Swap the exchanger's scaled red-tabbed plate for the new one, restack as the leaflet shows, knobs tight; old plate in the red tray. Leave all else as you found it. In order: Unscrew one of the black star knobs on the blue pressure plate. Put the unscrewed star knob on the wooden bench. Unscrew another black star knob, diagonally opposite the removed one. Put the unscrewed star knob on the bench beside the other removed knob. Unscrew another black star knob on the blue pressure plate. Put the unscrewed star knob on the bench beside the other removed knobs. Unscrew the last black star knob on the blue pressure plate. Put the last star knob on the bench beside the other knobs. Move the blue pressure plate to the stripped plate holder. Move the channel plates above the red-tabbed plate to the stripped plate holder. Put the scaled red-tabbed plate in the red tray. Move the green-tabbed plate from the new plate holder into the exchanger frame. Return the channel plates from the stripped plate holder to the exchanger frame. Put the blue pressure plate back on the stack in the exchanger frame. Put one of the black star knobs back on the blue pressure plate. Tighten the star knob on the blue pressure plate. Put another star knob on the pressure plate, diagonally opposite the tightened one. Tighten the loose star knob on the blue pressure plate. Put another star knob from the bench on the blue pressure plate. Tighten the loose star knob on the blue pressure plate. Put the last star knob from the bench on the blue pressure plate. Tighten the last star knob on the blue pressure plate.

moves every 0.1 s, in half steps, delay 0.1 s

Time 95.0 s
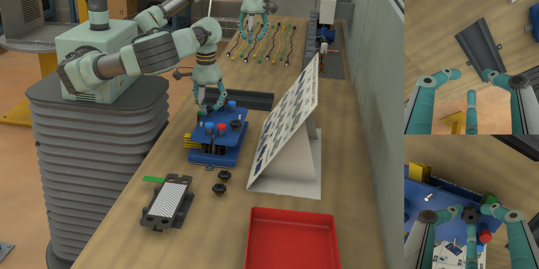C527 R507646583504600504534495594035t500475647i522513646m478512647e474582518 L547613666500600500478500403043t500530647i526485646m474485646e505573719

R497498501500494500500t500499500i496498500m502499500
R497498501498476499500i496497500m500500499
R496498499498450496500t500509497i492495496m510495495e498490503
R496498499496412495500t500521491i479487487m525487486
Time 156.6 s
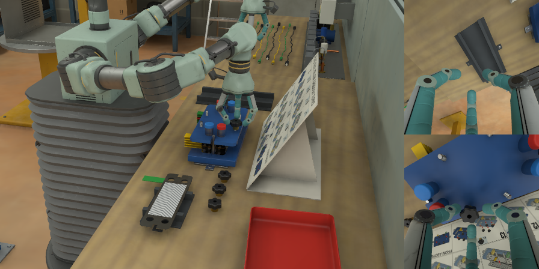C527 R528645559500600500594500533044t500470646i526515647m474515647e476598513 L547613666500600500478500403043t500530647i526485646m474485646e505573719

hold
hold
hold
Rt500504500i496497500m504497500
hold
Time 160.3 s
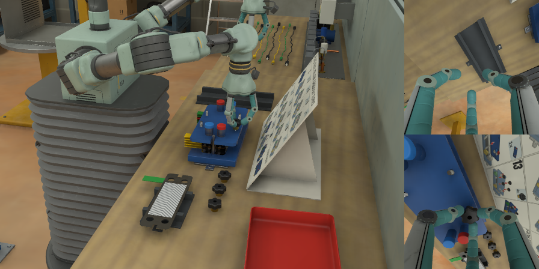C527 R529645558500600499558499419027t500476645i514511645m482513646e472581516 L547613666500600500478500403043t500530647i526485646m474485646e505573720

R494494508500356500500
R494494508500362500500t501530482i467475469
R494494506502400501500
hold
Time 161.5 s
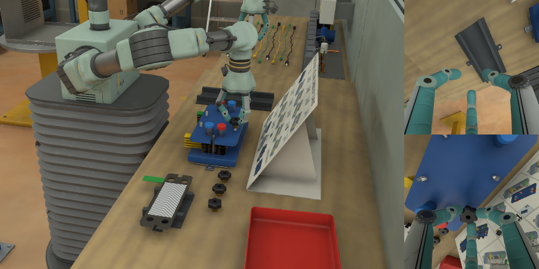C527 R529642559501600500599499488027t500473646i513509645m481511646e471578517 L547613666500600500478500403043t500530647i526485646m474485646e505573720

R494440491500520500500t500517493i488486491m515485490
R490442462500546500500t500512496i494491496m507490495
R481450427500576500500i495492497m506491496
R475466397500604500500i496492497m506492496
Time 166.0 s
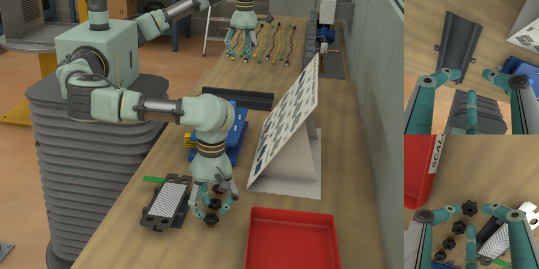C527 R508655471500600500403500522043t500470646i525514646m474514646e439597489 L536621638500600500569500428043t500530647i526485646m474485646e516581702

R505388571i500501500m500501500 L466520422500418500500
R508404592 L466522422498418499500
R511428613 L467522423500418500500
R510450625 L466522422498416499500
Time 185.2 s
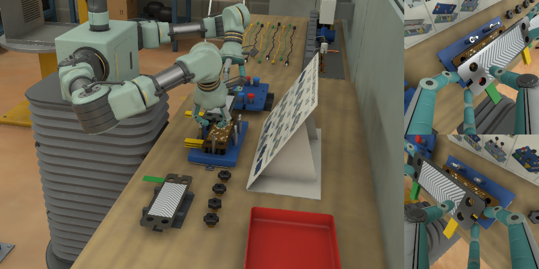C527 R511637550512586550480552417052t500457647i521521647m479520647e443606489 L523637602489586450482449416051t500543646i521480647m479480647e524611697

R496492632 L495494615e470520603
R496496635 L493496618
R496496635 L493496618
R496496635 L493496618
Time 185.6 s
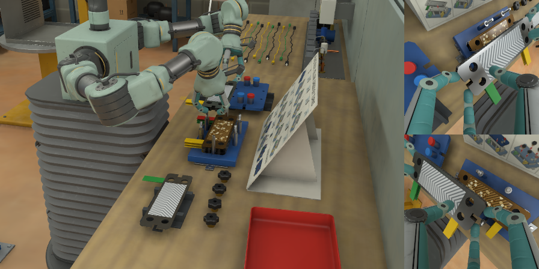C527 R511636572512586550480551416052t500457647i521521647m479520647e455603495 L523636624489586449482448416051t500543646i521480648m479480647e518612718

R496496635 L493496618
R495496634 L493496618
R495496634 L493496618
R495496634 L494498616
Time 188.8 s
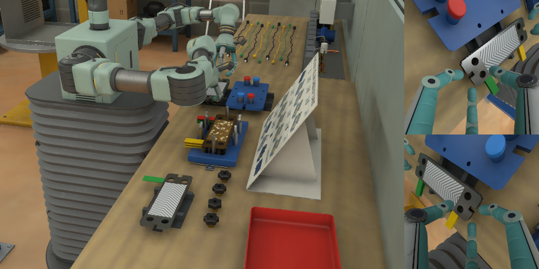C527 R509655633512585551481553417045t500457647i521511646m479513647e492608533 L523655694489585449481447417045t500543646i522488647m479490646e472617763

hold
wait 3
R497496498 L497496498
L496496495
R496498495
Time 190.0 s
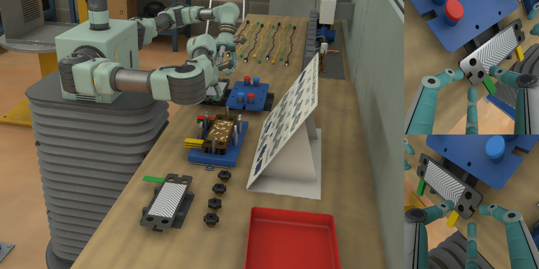C527 R509655633512585551481553417045t500457647i521511646m479513647e492608533 L523655693489585449481447417045t500543646i522488647m479490646e472617763

R499436490500502500500t500492500i523514501m477512500 L497440493
R502408475501504503500t500484500i528517501m472515500 L498406484
R503402456499508504500t500477500i526516499m473515499 L498390470
R508412433493514510500t500482500i519511499m481511499 L498392446e558476467
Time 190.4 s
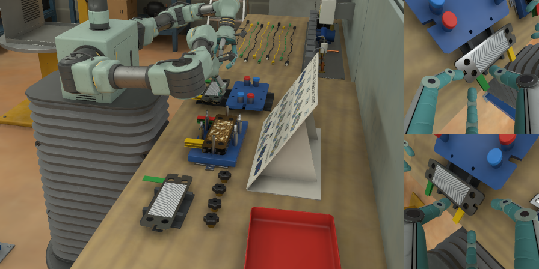C527 R510644630512585551479552417097t500442647i548528648m451528648e490601531 L523643691489585449481447417045t500543646i522488647m479490646e476616761

R512428417487518513500 L497406426
R516452400479522517500 L496436420
R518470394476524518500 L497462428
R517484389476524518500 L498482453
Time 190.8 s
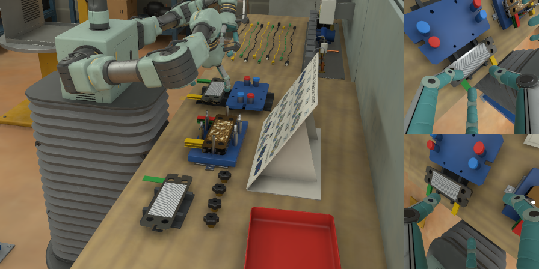C527 R512634615510590541466542416120t500432647i559534647m441534647e483592525 L523631680489585449481448417045t500543646i522488647m479490646e486612755

R517490389474526517500
R518494387476526515500t500499500
R518494387474526514500
R519496385474526514500
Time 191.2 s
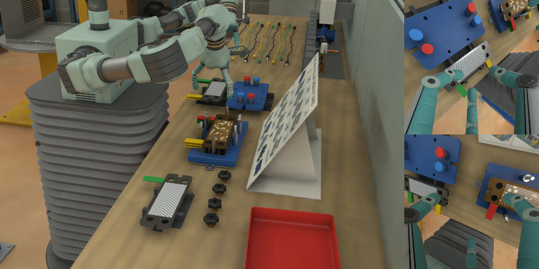C527 R516634596507596528450527418121t500431647i559534647m441534647e477587519 L523630677488585449481447417045t500543646i522488647m479490646e488612754

R519500385472528513500 L497498498
R519510390473528511500
R517524396473526508500
R513548420471520507500
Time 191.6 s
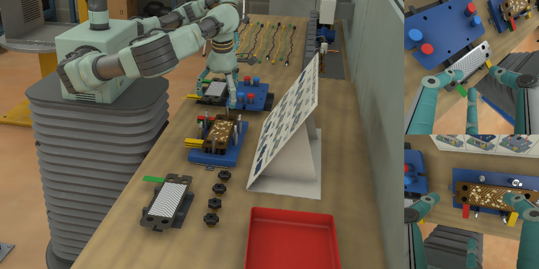C527 R519635578503599513437512424121t500431647i559534647m441534647e472583516 L523630677488585449481447417045t500543646i522488647m479490646e488612754

R508566445472514505500
R504566472481506504500
R501554488489502502500
R498540496
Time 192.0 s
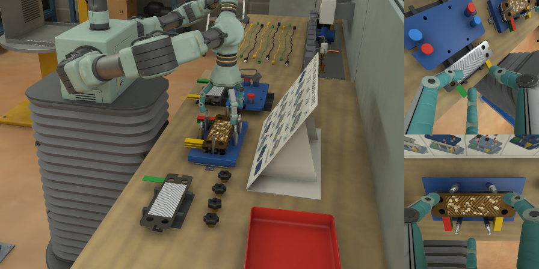C527 R520644571501600501432501427121t500431647i559534647m441534647e474584516 L523630677488585449481447417045t500543646i522488647m479490646e488612754

R497534498
R497532498
R497532498
R498532499
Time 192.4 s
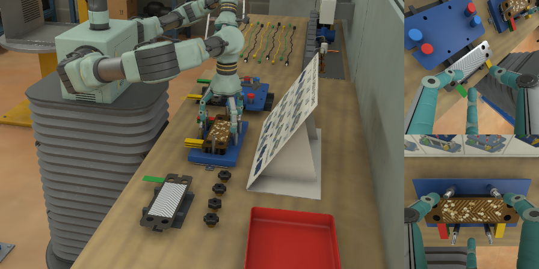C527 R520651570500600499432500427121t500431647i559534647m441534647e475588516 L522630677489585449481447417045t500543646i522488647m479490646e488612754

R497534501
R498532499
R496530499
R497520498
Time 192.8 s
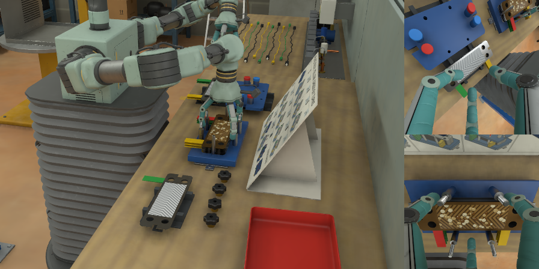C527 R520657570500600499432500427121t500431647i559534647m441534647e476592516 L523630677489585449481447417045t500543646i522488647m479490646e488612754

R497510498
R498502499
hold
hold
R496498499
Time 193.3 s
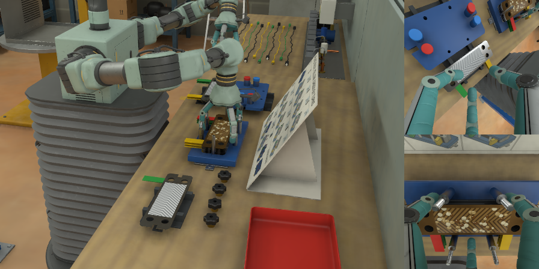C527 R520659570501600499432500427121t500431647i559534647m441534647e476593515 L523630677489585449481447417045t500543646i522488647m479490646e488612754

R491500499502500501500
R488500499
R487500501
hold
hold
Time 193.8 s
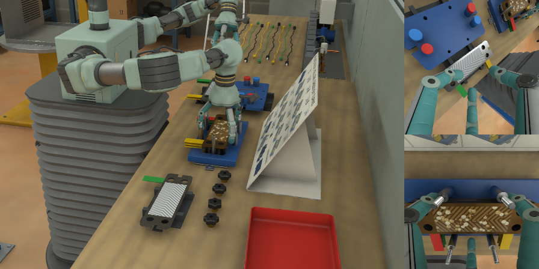C527 R519659571500600500432500427121t500431647i559534647m441534647e476593515 L523630677489585449481447417045t500543646i522488647m479490646e488612754

hold
Rm509495500
Rm520489501
Rm520489500
hold
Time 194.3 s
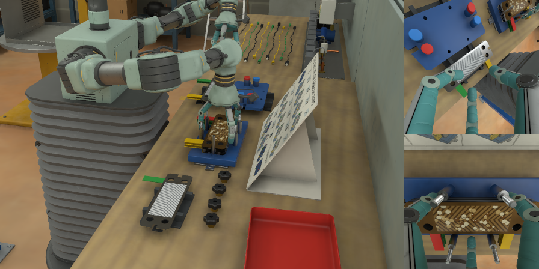C527 R519659571500600500432500427112t500431647i560534646m453527647e476593515 L523630677488585449481447417045t500543646i522488647m479490646e488612754

hold
Rt500501500m508495499
Rm512493498
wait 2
Rm505497500
Rm508496499
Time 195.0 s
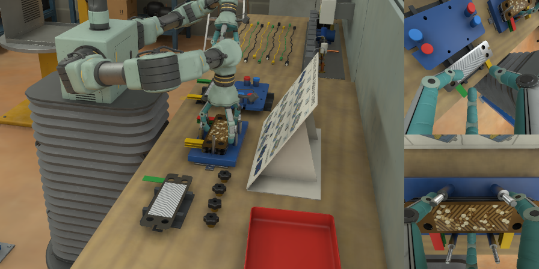C527 R519659571500600500432500427108t500430647i561533646m460523647e476593515 L522630677489585449481447417045t500543646i522488647m479490646e488612754

Rm510494499
Rm513492498
Rm516491497
Rm518490496
hold
R500492500
R500486500
R500478500
R498472499
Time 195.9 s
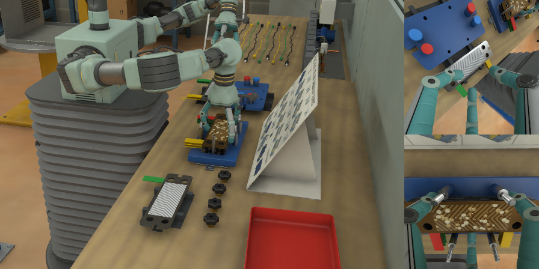C527 R519658571500600500431500427108t500430646i561533646m461523647e476592515 L523630677488585449481447417045t500543646i522488647m479490646e488612754

R498470499m503498499
R498470499m505497499
R500476500m506496499
Rm509494499
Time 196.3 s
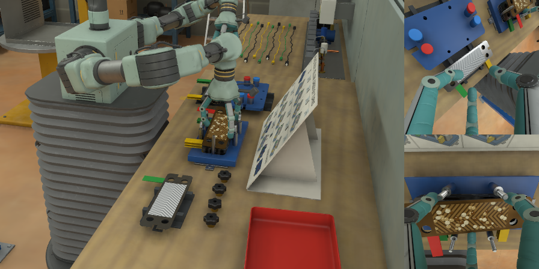C527 R519654571500600500432500427108t500430647i560534646m460523647e475590515 L523630677489585449481447417045t500543646i522488647m479490646e488612754

Rm512492498
Rm514491498
R498496499
hold
Rm503498499
R498502499m504498499
R498508499m506496499
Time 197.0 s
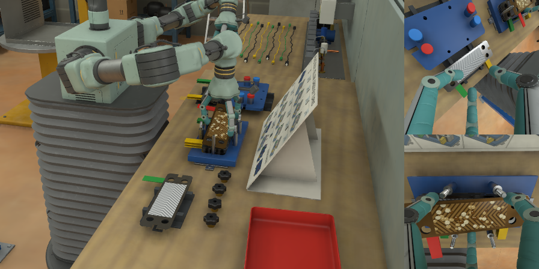C527 R519653571500600500432500427108t500430647i560534646m460523647e475589515 L523630677489585449481447417045t500543646i522488647m479490646e488612754

R497512498m509494498
R497514498m512492498
R498514499m514491497
R498516499
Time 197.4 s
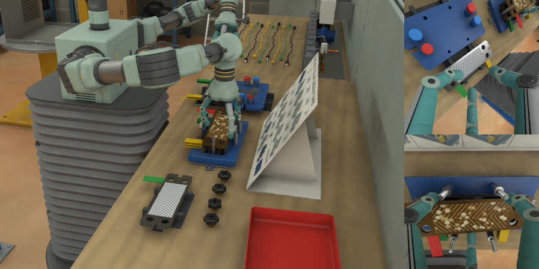C527 R518655571500600500432500427108t500429646i560534646m460522646e475591515 L522630677489585449481447417045t500543646i522488647m479490646e488612754

R498514499
R498514499
Rm503499500
Rm504498500
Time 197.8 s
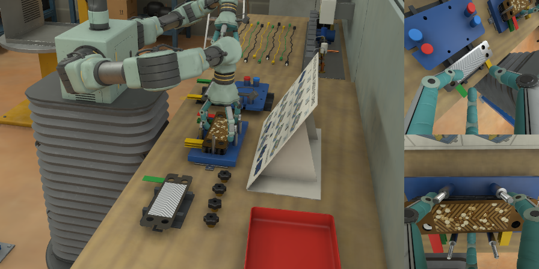C527 R519658571500600500432500427108t500429646i561534646m460523646e476592515 L522630677489585449481447417045t500543646i522488647m479490646e488612754

Ri497500500m507497500
Rm510494500
Rt500501500m513492499
R498498499i498501501m516491498
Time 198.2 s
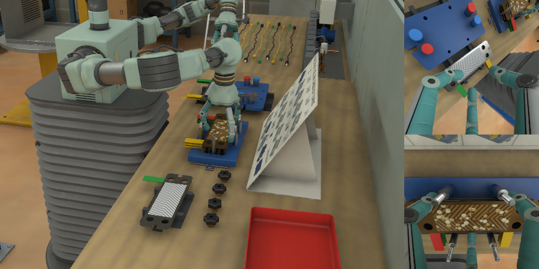C527 R519658571500600500432500427108t500430646i561534646m460523648e476592515 L523630677488585449481447417045t500543646i522488647m479490646e488612754

Ri499500500m508496499
Rt500501500i499500500m499501500
Rt500499500i501501500m498501500
Rt500497500i502502500m497502500
Rt500495500i504502500m497502500
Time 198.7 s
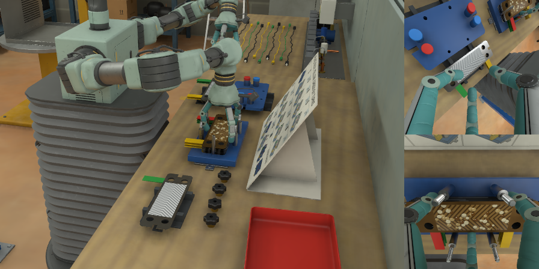C527 R519658571500600500432500427111t500429646i562534646m458525648e476593515 L523630677488585449481447417045t500543646i522488647m479490646e488612754

Rt500495500i504503500m491505499
Rt500501500i501501500m485509499
Rt500505500i497500501m486508499
R499498497t500506500i494498501
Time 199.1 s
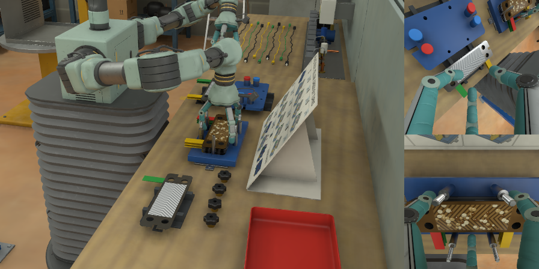C527 R519658571500600500432500427125t500427646i565536646m445532647e476593515 L523630677489585449481447417045t500543646i522488647m479490646e488612754

R508500496
R509500494t500502500
R508500496
hold
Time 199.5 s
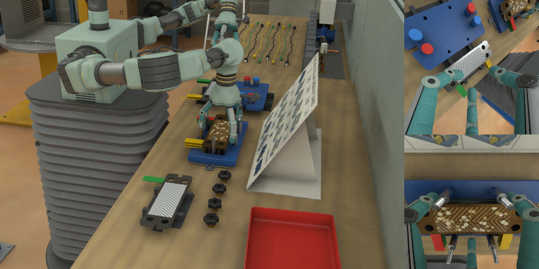C527 R520658570500600500432500427122t500431646i560535647m441534647e476593515 L523630677489585449481447417045t500543646i522488647m479490646e488612754

hold
hold
R493500500
R490500501
R487500501
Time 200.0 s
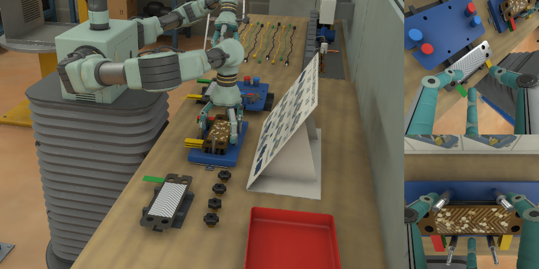C527 R520659570500600500432500427122t500431646i560535647m441534647e476593515 L523630677489585449481447417045t500543646i522488647m479490646e488612754

R487498501
hold
R493496500
R496496499500502500500
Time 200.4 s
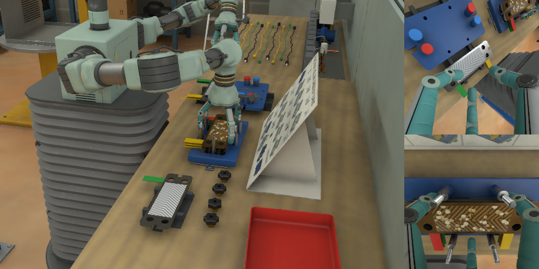C527 R519659571500600500432500427122t500431646i560535647m441534647e476593515 L523630677488585449481447417045t500543646i522488647m479490646e488612754

Ri499500500
R496498499i498500500
Rt500501501i498500500
Rm517490500
Rm520488501
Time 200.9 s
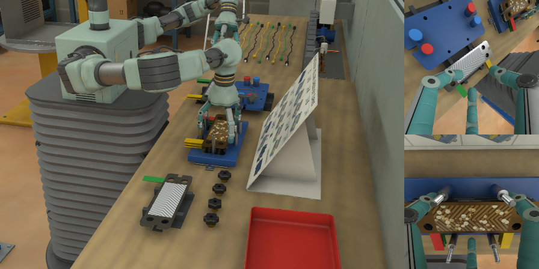C527 R519659571500600500431500427122t500431647i561534646m442534647e476593515 L523630677488585449481447417045t500543646i522488647m479490646e488612754

Rt500501500m518489500
hold
Rm506496499
Rm509495498
Rm512493497
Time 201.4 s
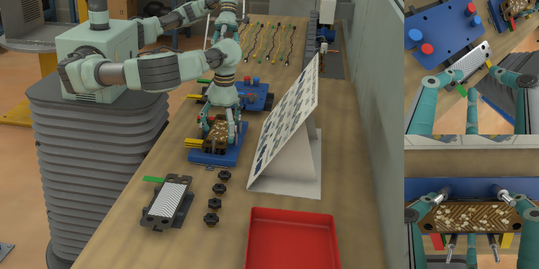C527 R519659571500600500431500427108t500431647i561534646m459524647e476593515 L523630677489585449481447417045t500543646i522488647m479490646e488612754

hold
Rm504498500
Rm505497500
Rm508495500
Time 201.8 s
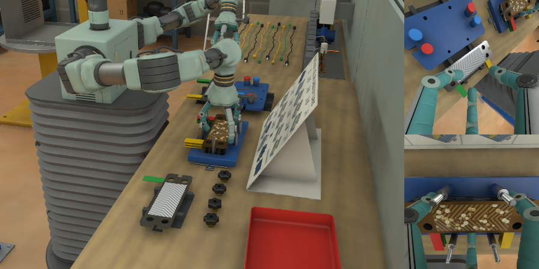C527 R519659571500600500431500427109t500430647i561533646m459524647e476593515 L523630677489585449481447417045t500543646i522488647m479490646e488612754

Rm511493499
Rm514492499
Rm516491497
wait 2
R498496499
R498490499
R498482499
R497474501
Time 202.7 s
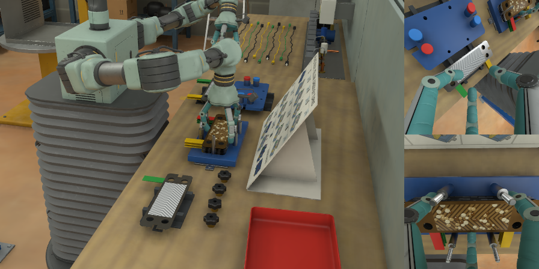C527 R518658571500600500431500427108t500430646i562533646m461523647e476592515 L523630677488585449481447417045t500543646i522488647m479490646e488612754

R497472501
R497472501
R498474499
R498480499
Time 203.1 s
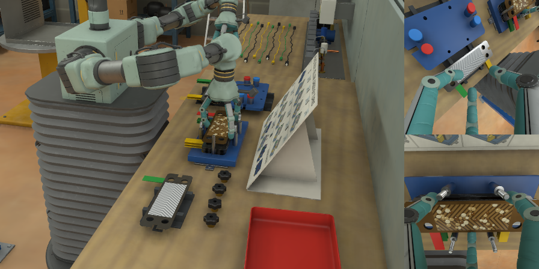C527 R518654571500600500431500427108t500430646i562533646m461523647e475590515 L523630677488585449481447417045t500543646i522488647m479490646e488612754

R497486498
hold
hold
hold
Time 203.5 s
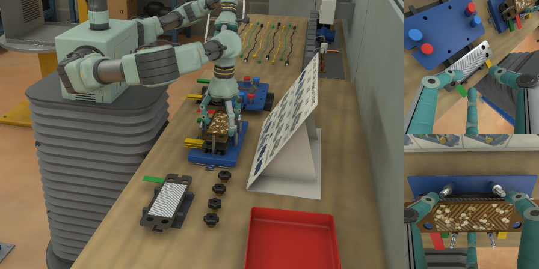C527 R518653571500600500431500427108t500430646i562533646m461523647e475589515 L523630677488585449481447417045t500543646i522488647m479490646e488612754

R498484499500498500500
R498472499
R497456501
R497446501
R497442501
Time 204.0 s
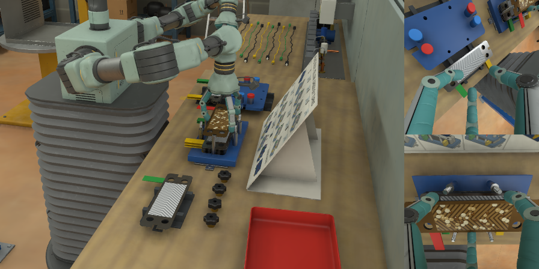C527 R518647571500600500432500427108t500430646i563532646m462523647e474586516 L523630677489585449481447417045t500543646i522488647m479490646e488612754

R497442498
R497458498
R497474498
hold
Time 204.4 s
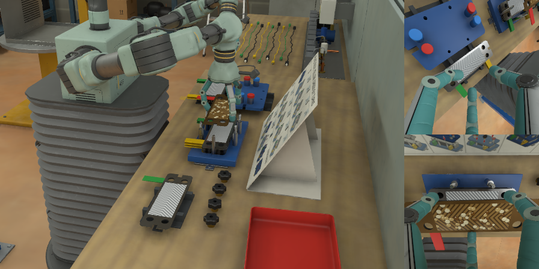C527 R518640571500600500432500427108t500430646i563532646m462523647e473582517 L523630677489585449481447417045t500543646i522488647m479490646e488612754

hold
hold
B500499501
B499493507
B496481520
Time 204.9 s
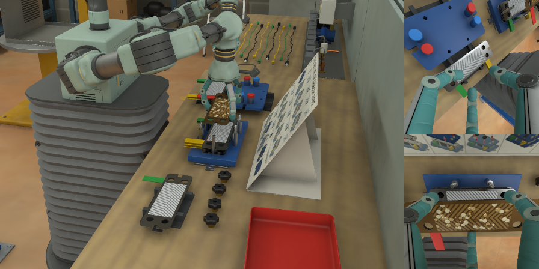C527 R518640571500600500432500427108t500430646i563532646m462523647e473582516 L522630677489585448482447417045t500543646i522488647m479490646e487612754

B494467535
B492454548
B491444558
B490437566
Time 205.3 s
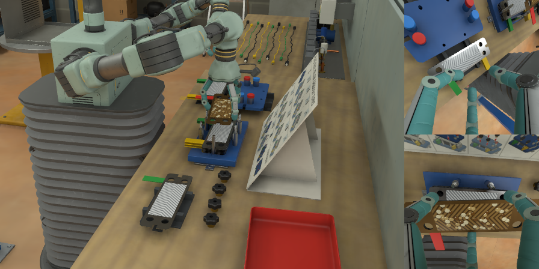C527 R518640569500600500440500420108t500430646i563532646m462523647e479582508 L512630675494585448490447416045t500543646i522488647m479490646e466612746

B490433570
B490433570
B490437566
B491445558
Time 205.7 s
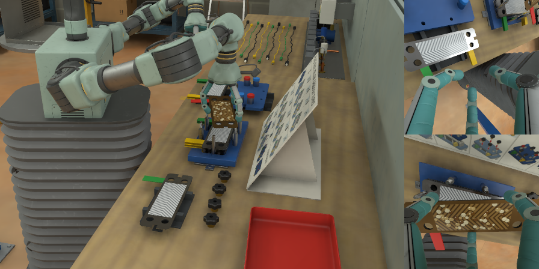C527 R519640565500600500456500410108t500430646i563532646m462523647e493582499 L492630667504585448506447415045t500543646i522488647m479490646e433612729

B492455548
B494467535
B497481520
hold
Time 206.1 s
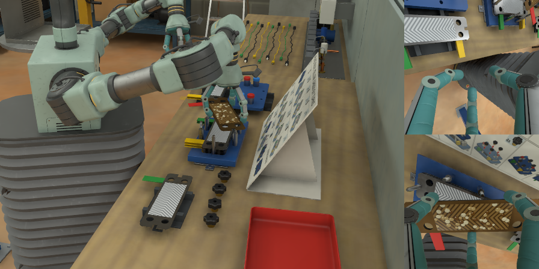C527 R520640562500600500467500405108t500430646i563532646m462523647e500582495 L481630660510585449517448416045t500543646i522488647m479490646e417612717

hold
hold
hold
hold
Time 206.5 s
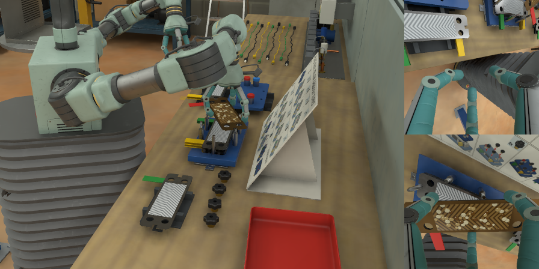C527 R520640563500600500468500405108t500430646i563532646m462523647e501582495 L481631662511585448517447417045t500543646i522488647m479490646e417612717

hold
hold
hold
hold
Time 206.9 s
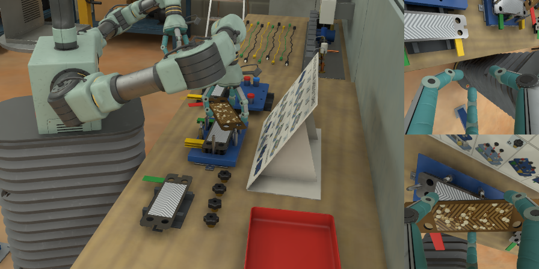C527 R520640562500600500468500405108t500430646i563532646m462523647e500582495 L480630661511585448517447417045t500543646i522488647m479490646e417612717

hold
hold
hold
R493498471500522500500
R486498442500548500500
